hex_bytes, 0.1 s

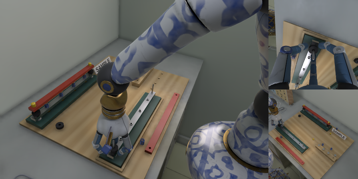R -31 496 356, 0 100 0, -81 0 58, 34, tips 0 -25 146, 22 13 146, -22 13 147. Base. Camera 564, 4 61 79, 100 -6 0

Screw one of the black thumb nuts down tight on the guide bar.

800800800800801530C21800800800800800800800800800800800800
